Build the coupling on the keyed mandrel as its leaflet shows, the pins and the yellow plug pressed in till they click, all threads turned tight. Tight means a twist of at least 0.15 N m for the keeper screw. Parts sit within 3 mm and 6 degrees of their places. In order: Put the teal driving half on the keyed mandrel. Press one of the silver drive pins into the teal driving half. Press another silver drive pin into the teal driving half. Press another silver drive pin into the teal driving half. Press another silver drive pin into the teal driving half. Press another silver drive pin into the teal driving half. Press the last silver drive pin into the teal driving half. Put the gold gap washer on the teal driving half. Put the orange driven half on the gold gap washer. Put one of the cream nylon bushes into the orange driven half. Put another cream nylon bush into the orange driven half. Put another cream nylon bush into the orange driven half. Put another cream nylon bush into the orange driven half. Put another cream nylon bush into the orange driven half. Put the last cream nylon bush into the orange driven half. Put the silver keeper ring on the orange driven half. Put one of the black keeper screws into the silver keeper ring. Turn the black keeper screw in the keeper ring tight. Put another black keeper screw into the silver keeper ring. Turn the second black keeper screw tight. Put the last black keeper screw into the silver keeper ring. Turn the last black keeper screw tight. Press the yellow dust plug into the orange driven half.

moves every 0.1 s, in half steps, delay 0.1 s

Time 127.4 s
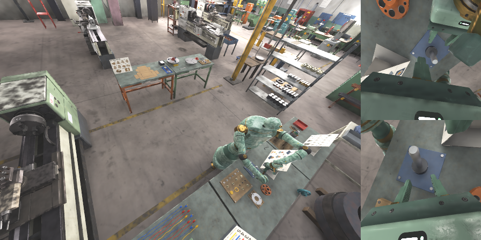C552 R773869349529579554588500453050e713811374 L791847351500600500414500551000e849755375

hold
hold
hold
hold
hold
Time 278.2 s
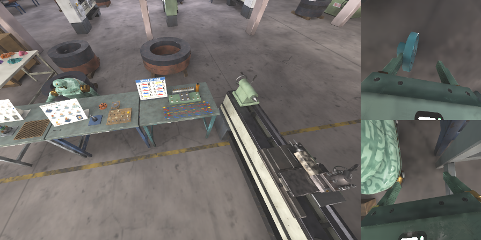C555 R000975598539591511526500403110e000882604 L128999646522597510589476540084e113911660

L495504498
L495504498500500500493
L496504499
L495504498500500500493
L496504499
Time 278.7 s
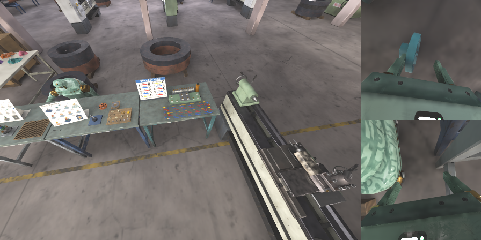C555 R000975598539591511526500403110e000882604 L126999645522597510589476540063e112912658

L495502498500500500493
L495502498
L495504498500500500493
L495504498
L495504498500500500493
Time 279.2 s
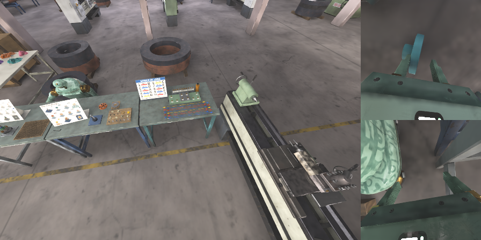C555 R000975598539591511526500403110e000882604 L125999645522597511589476540050e110913656

L495504498
L495504498500500500493
L495504498
L496504499500500500493
L496502499
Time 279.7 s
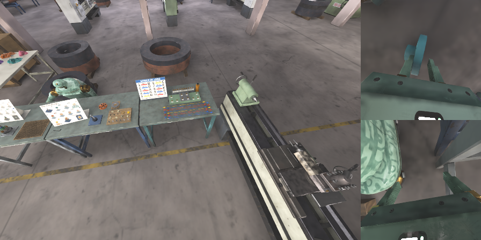C555 R000975598539591511526500403110e000882604 L123999644522597511589476540030e109913652

L495502498
hold
hold
hold
L502500499500500500495
L503500501
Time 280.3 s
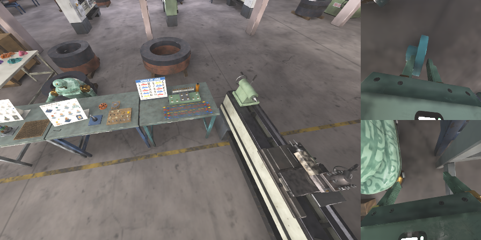C555 R000975598539591511526500403110e000882604 L123999644522597511589476540030e107913650

hold
L501498502
L501498502500500500495
L503498501
L503498501
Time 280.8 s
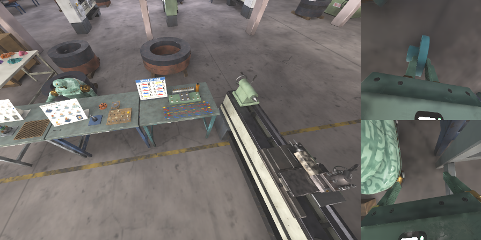C555 R000975598539591511526500403110e000882604 L123999644522597511588476540021e108913650

hold
hold
L502500499500500500479
hold
L503500501
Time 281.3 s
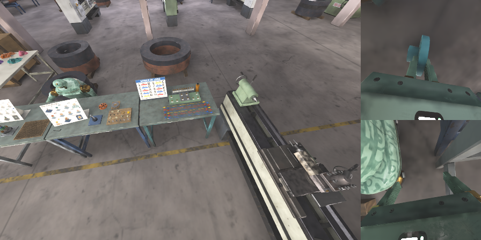C555 R000975598539591511526500403110e000882604 L123999644522597511588476540018e108913651

hold
hold
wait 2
L502496499
L502494499
L502488499
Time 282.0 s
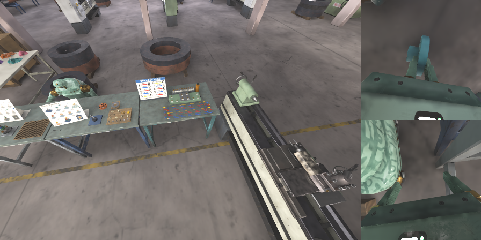C555 R000975598539592511526500403110e000882604 L123999644522597511589476540018e108913651

L502482499498500501500
L501476497497500503500
L503472497496500508500
L502468495494500508500
L505466496493500509500e528480554
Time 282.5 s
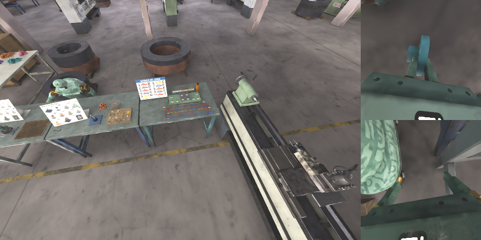C555 R000975598539592511526500403110e000882604 L124999644517598509589480540018e113911660

L504466494493500511500e527480546
L504456494495500510500
L502462495496500508500
L503474497498500505500
hold
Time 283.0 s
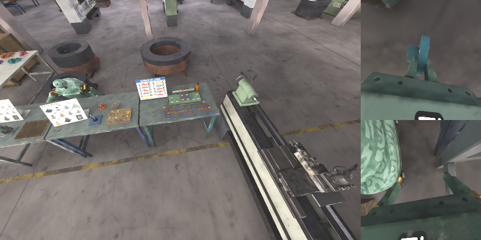C555 R000975598539592511526500403110e000882604 L124999643508600504591491541018e121906671

L501490497498500501500
hold
L500490500
hold
Re499508520
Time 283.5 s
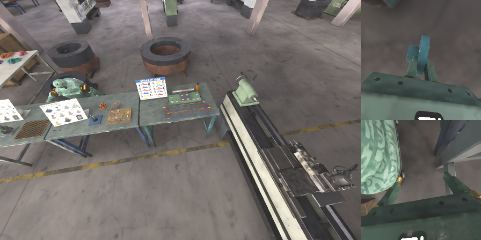C555 R000975598539592511526500403110e000882604 L124999642506600504591493541018e122906672

Re500516540
Re502518552
Re506518553
Re509520556
Re513522559
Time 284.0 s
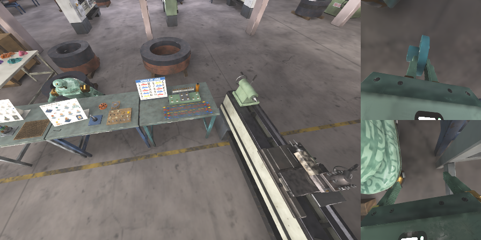C555 R000975598539591511526500404110e000885614 L125999642506600503591493541018e122905672

Re515522560
R498500501e520522563
Re527524565
Re534524564
Re539524562
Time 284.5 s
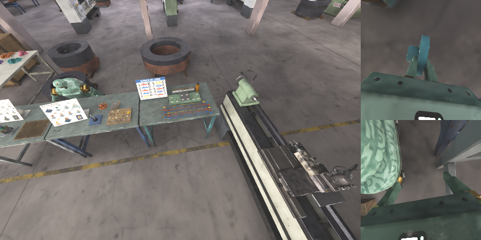C555 R000975598539591511527500404110e000891630 L124999642506600504591493541018e122906672

R498500501e544524563
R488496502499500503500e527510546 L504484501500498500500
R473488503498498507500e497492520 L511472502500496500500
R453478506495494510500 L521458505498492501500
R435472508494490513500 L526448508496490501500
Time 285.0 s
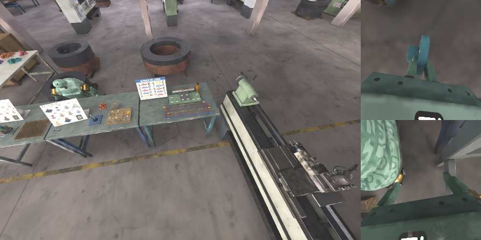C555 R000972599535593510529500404110e000892643 L127999643505600504590494544018e125903676

R427468509495490515500 L534440505496488501500
R423468510495488515500 L534438505498488501500
R419468512495488515500 L534438507498488501500
R419466512495488515500 L534438507496488501500
R422464515493482515500 L534438507496488501500e532460529
